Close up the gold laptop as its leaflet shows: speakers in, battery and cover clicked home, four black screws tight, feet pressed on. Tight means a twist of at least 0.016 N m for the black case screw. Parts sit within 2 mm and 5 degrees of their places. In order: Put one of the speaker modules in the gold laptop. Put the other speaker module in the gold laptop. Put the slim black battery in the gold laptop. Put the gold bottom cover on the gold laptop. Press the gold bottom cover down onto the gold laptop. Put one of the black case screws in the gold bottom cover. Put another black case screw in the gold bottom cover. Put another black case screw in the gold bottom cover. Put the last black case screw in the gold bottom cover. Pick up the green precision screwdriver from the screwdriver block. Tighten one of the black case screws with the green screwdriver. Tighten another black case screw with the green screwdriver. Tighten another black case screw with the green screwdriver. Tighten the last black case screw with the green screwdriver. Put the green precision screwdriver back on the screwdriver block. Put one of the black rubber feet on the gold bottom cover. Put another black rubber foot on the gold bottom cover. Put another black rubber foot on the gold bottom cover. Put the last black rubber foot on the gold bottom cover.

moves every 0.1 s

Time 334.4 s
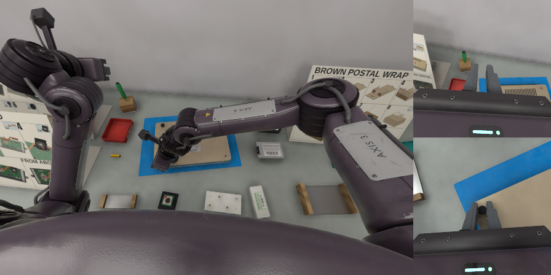C558 R451651319451586512523500597015e555563306 L427579355500562578600500500014e412612269

R501491499
hold
R501499499
hold
R502498499
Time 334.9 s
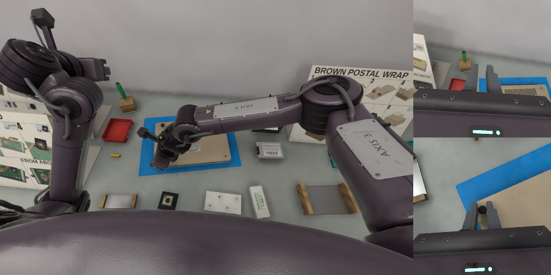C558 R451649319451586512523500597015e556562307 L427579355500562578600500500014e412612269

R509493497
R514488496
R511491497
hold
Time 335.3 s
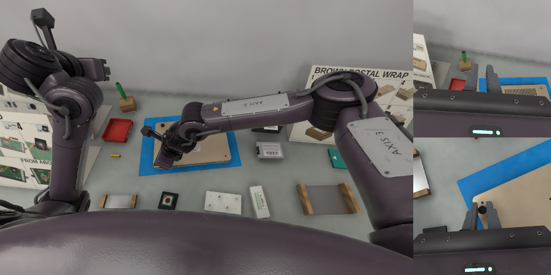C558 R455645318451586512523500597015e560560307 L427579355500562578600500500014e412612269

hold
hold
hold
hold
